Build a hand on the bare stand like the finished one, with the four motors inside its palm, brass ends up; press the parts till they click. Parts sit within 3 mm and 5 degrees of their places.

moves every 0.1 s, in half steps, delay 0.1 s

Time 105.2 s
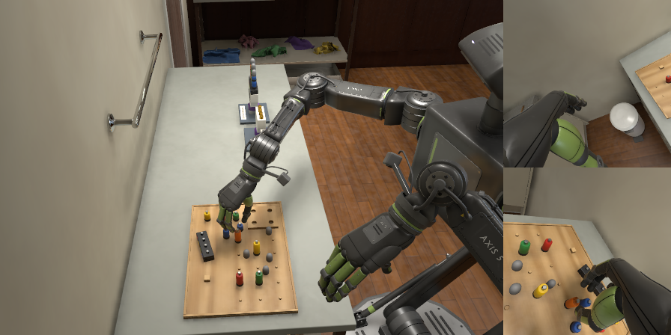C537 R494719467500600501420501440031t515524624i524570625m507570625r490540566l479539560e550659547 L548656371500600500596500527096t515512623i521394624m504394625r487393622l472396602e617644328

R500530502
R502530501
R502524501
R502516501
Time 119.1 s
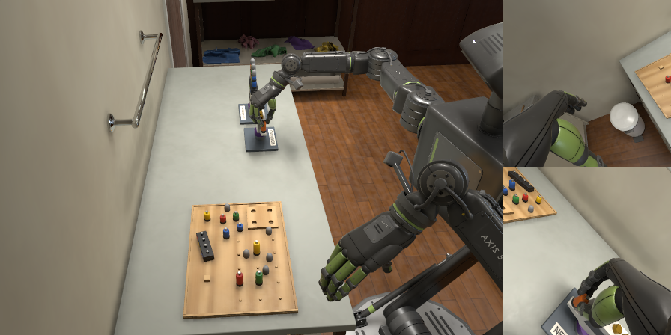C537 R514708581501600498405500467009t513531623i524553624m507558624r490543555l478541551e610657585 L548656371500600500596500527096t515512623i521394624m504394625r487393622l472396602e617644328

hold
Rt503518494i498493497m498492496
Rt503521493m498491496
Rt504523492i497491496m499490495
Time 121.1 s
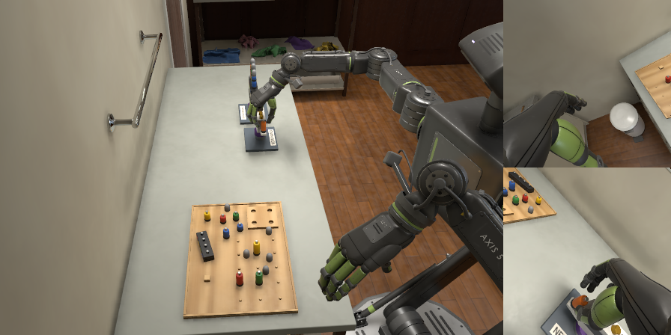C537 R514707581501600498405501467029t515525624i524569625m506569625r490541565l479539558e610656585 L548656372500600500596500527096t515512623i521394624m504394625r487393622l472396602e617644328

R490464469502502500500r500499501l500500501
R479466443502504500500t500499500i500501500m500501500
R471476419500508500500
R465488404500510502500
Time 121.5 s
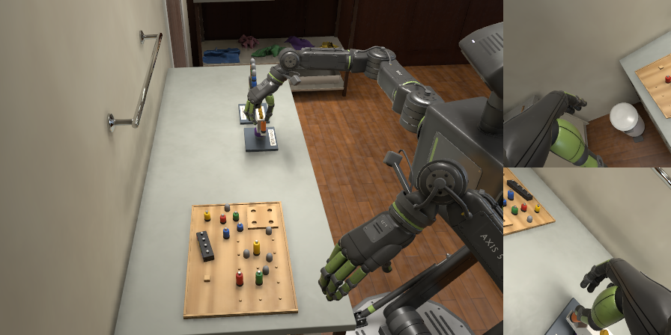C537 R511701573501600499405501470030t515524624i524569625m506569625r490540566l479539560e608656585 L548656372500600500596500527096t515512623i521394624m504394625r487393622l472396602e617644328

R463498396500510502500
R463504396500508500500
R464510398500508500500
R464514398500510502500
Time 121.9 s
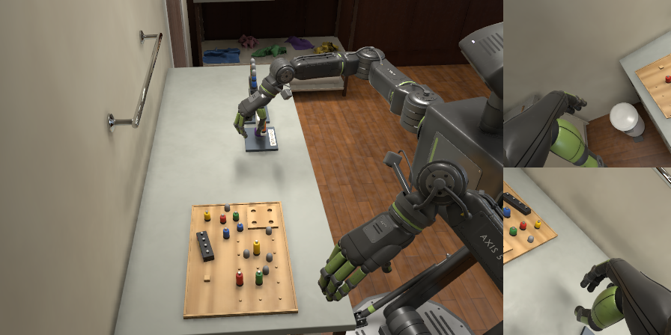C537 R503701551501600499403501476031t515524624i524570625m506570625r490540566l479539560e599655583 L548656371500600500596500527096t515512623i521394624m504394625r487393622l472396602e617644328

R464516398500510502500
R465518397500508502500
R466522399500508500500e423500466
R466526401500510500500e419500459
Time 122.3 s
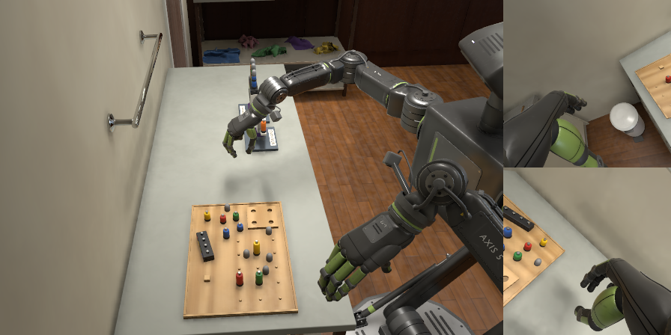C537 R495706529500600500402500482031t515524624i524570625m506570625r490540566l479539560e584655578 L548656371501600500596500527096t515512623i521394624m504394625r487393622l472396602e617644328

R465528404500510502500e422500452
R467536405500510502500
R469540413500508502500
R474548424500506500500
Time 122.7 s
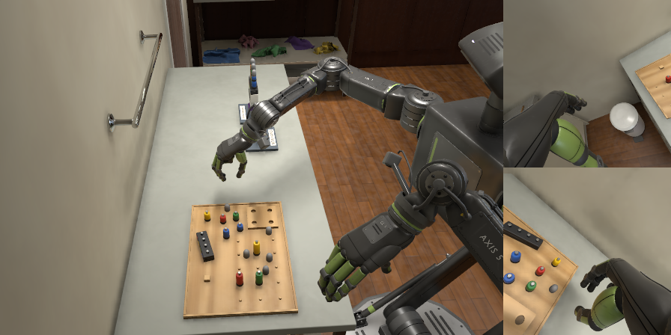C537 R487713509500600500401500490031t515524624i524570625m506570625r490540566l479539560e568656567 L548656371501600500596500527096t515512623i521394624m504394625r487393622l472396602e617644328

R483548451500504500500
R495540479
R501522496
R502506500
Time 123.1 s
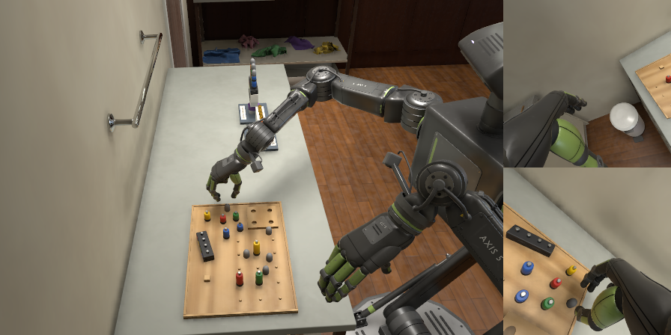C537 R484723500500600501400500492031t515524624i524570625m506570625r490540566l479539560e559660559 L548656371501600500596499527096t515512623i521394624m504394625r487393622l472396602e617644328

hold
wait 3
R502498501
hold
hold
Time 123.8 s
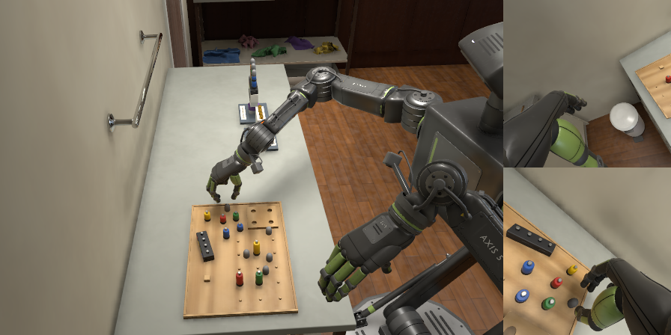C537 R484723500500600501400500492031t515524624i524570625m506570625r490540566l479539560e559660559 L548656371501600500596500527096t515512623i521394624m504394625r487393622l472396602e617644328

hold
R503510503
R505522503
R505530503
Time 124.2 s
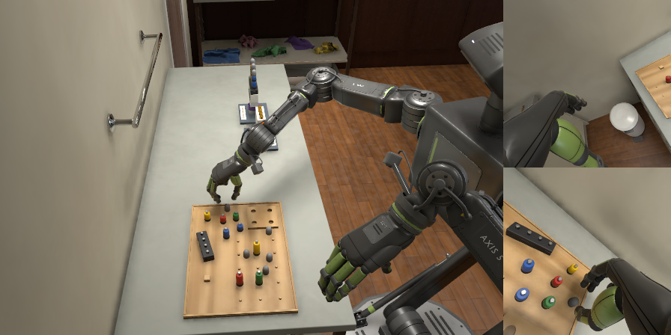C537 R484725500500600501400500492031t515524624i524570625m506570625r490540566l479539560e559660559 L548656371501600500596500527096t515512623i521394624m504394625r487393622l472396602e617644328

R502530500
R502526500502500500500
R502520500
R500512502
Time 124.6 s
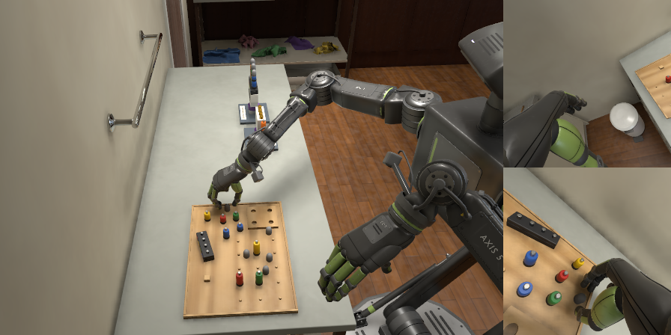C537 R484731500500600501400501492031t515524624i524570625m506570625r490540566l479539560e559663558 L548656371501600500596500527096t515512623i521394624m504394625r487393622l472396602e617644328

R502506501
R502500500
hold
Rt500504500i500495500m500495500
R502498500
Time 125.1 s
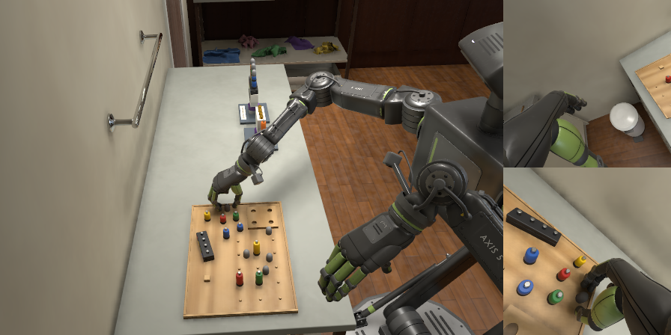C537 R484733501500600501400501492031t515524624i524570625m506570625r490540566l479539560e558664558 L548656371500600500596500527096t515512623i521394624m504394625r487393622l472396602e617644328

Rt500504500i500494500m500495500
Rt500504500i500494500m500495500
Ri500494500m500495500
Rt500503500i500494500m500495500
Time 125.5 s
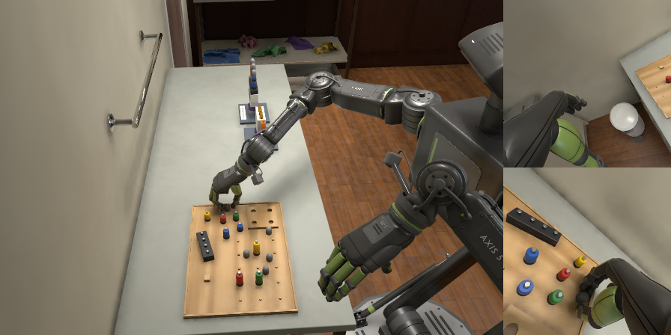C537 R484733500500600501400501492020t515528624i524563626m506564625r490540566l479539560e558664558 L548656371501600500596500527096t515512623i521394624m504394625r487393622l472396602e617644328

Rt500503500i500494500m500495500
Rt500504500i500494500m500495500
Rt500499500i499499499m500495500
Ri499500499m500495500
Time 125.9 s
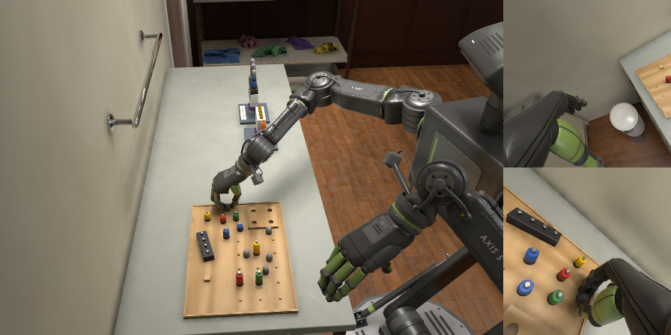C537 R484733500500600501400500492012t515530624i525558626m506558625r490540566l479539560e558664558 L548656371501600500596500527096t515512623i521394624m504394625r487393622l472396602e617644328

Rt500503500i499496499m500499500
Rt501513497i499492498m500498498r500500499l500500499
Rt502519494i498489497m499495496r500500497l501500497
hold
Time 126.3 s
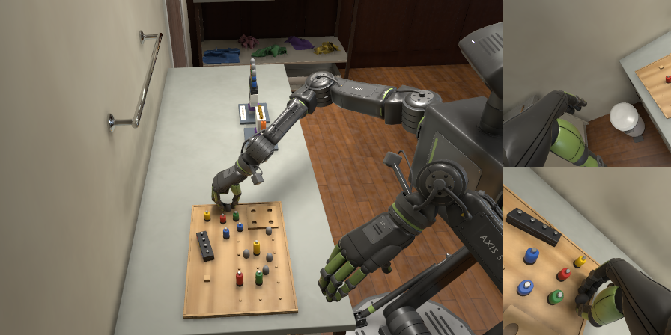C537 R484733500500600501400500492011t515530625i524556626m507555626r490540566l479539560e558664558 L548656371501600500596500527096t515512623i521394624m504394625r487393622l472396602e617644328

Rt502517495m499493497r500500497
Ri498489496r500500497l501500498
Rr500500497l500500498
hold
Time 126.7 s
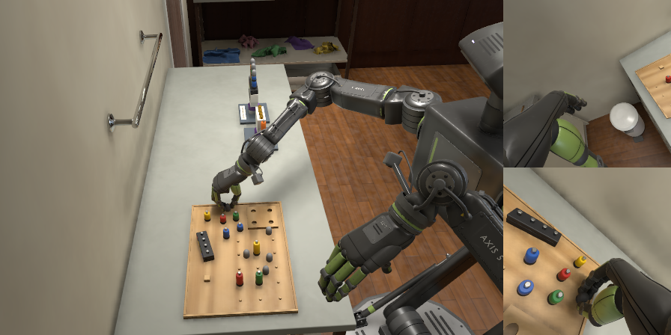C537 R484733500500600501400500492009t514532624i524556626m506555625r490540563l479539556e558664558 L548656371500600500596500527096t515512623i521394624m504394625r487393622l472396602e617644328

Ri497489496m500495498r500500497l500500498
R502496500
R502482501r500501497l500501498
R504466507e504482507
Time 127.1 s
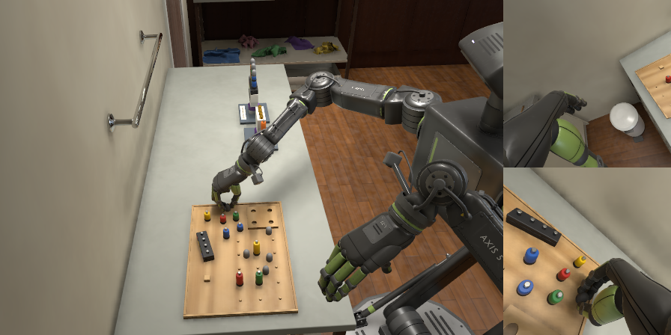C537 R484733501500600501400501492008t514532624i525556626m506555625r491540559l479539554e558664558 L548656371501600500596500527096t515512623i521394624m504394625r487393622l472396602e617644328

R511448528e521476526
R521438550t503515495i497488495r499501499l500501498e537476540
R529434571e552474551
R534438584
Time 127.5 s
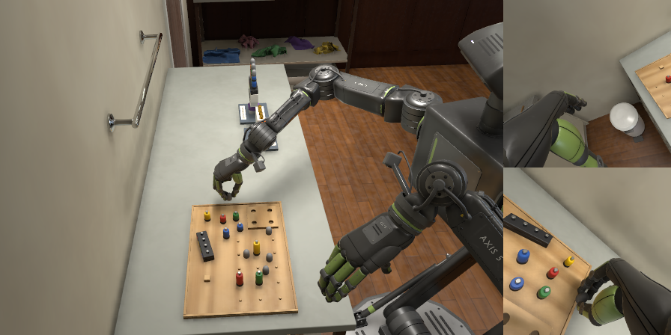C537 R486723506500600501400500492008t514532624i525556626m506555625r490541558l479540552e563659563 L548656371501600500596499527096t515512623i521394624m504394625r487393622l472396602e617644328

R536442592t503516495r500501499l500501499
R536446594t503517495i496488496
R536450594t504519494i496487495m500494497r500501499
R539454595r500501499
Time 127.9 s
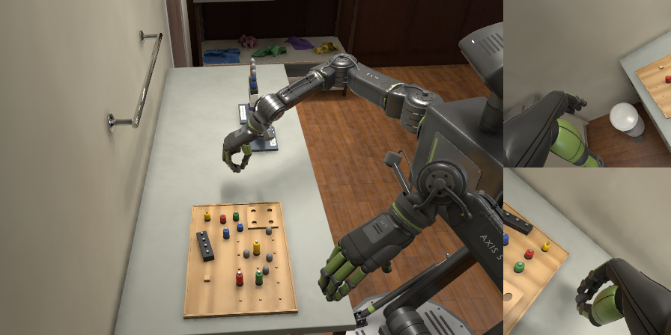C537 R493711525500600501400500492008t514532624i525556626m506554625r490542556l478542551e578656574 L548656371500600500596500527096t515512623i521394624m504394625r487393622l472396602e617644328

R539454595i496486494
R539456597
R537460598t503520493
R538462600498502500500
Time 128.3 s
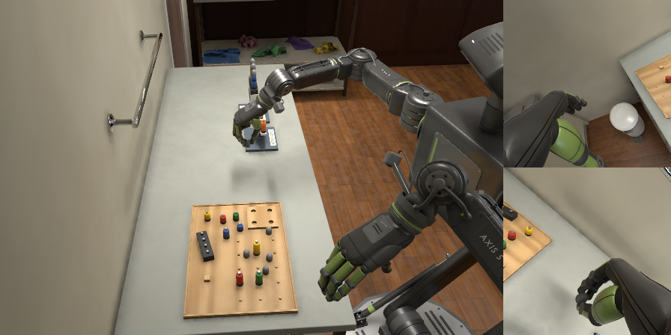C537 R501702546500600501400500492008t515532624i524556626m506554625r490543556l478542550e594655581 L548656371501600500596499527096t515512623i521394624m504394625r487393622l472396602e617644328

R540466599
R540472599500500500500t503515495i498487495m500496498e551508507
R537482598e544512503
R535494590e538512503
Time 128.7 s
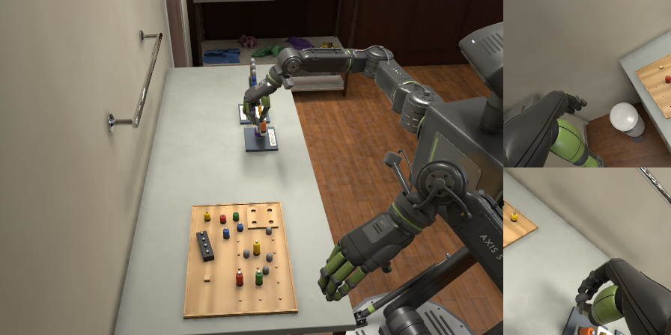C537 R509695568500600500400500492008t515532624i524556626m506554625r490543556l478542550e607655584 L548656371500600500596500527096t515512623i521394624m504394625r487393622l472396602e617644328

R524514560i496487495
R512530530
R504522509
R502506500
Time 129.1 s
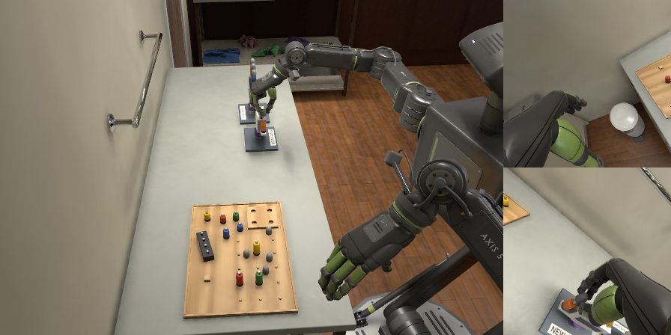C537 R514698582500600500400500492008t515532624i524556626m506554625r490543556l478542550e613657585 L548656372500600500596500527096t515512623i521394624m504394625r487393622l472396602e617644328

hold
hold
Rm500497499
hold
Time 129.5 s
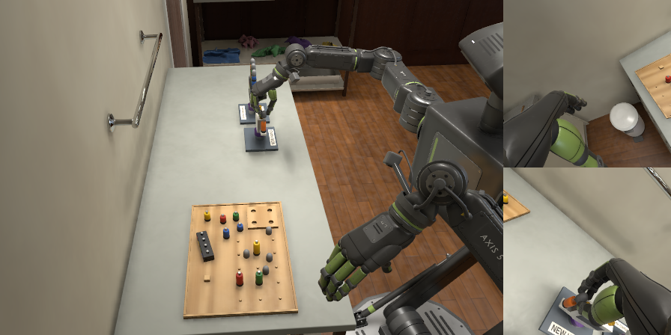C537 R514699582500600500400500492008t515532624i524556626m506554625r490543556l478542550e613657585 L548656371500600500596500527096t515512623i521394624m504394625r487393622l472396602e617644328

hold
R499498496
hold
hold
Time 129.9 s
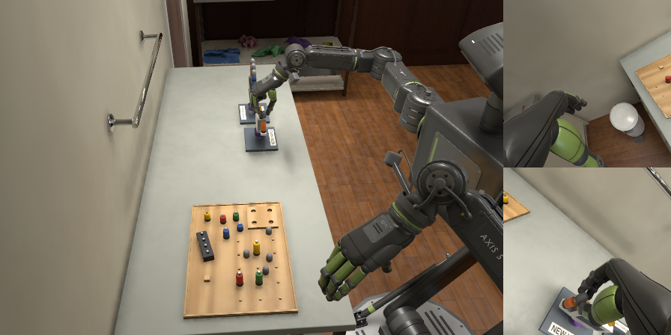C537 R514699582500600500400500492009t515532624i524557626m506555625r490543556l478542550e613657585 L548656371500600500596500527096t515512623i521394624m504394625r487393622l472396602e617644328

Rt502516495i497485494
hold
R501500498500500502500
R502508500t502517495i496485494m500496498
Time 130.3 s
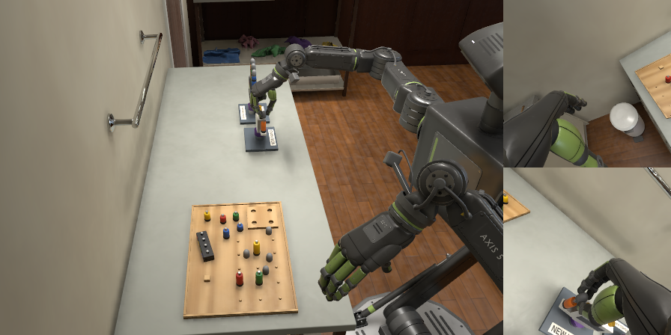C537 R514699582500600500400500492008t515532624i525556626m506555625r490543556l478542550e613657585 L548656372500600500596500527096t515512623i521394624m504394625r487393622l472396602e617644328

R502512500499500502500t503518495
R502510500t503518494i496485493
R502506500500500502500t503519494m500495498
R502506500
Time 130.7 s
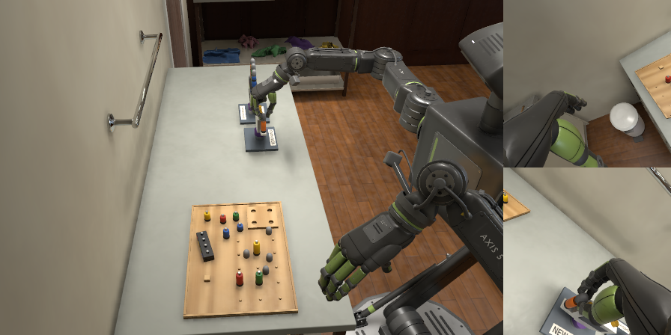C537 R514702582498600500400498492008t514532624i524556626m506555625r490543556l478542550e614657585 L548656372500600500596500527096t515512623i521394624m504394625r487393622l472396602e617644328

R501506498
R501506498t504520493i496484493
R502506500t504522492i496483493m499494497
hold
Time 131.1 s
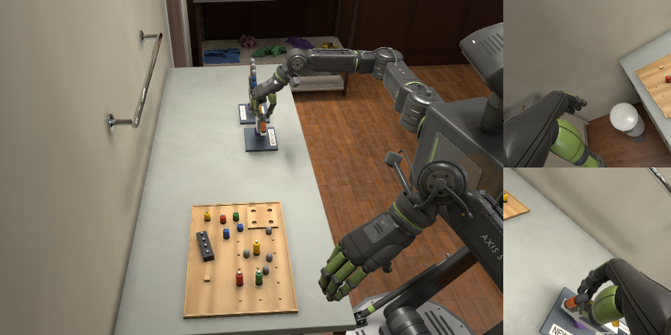C537 R514702582498600500400498492008t514532624i525555626m506555625r490543556l478542550e614657585 L548656371500600500596500527096t515512623i521394624m504394625r487393622l472396602e617644328

hold
R500504498
Rt507520493i492484493m500493497
R500508500t508524491i492483491m500492496
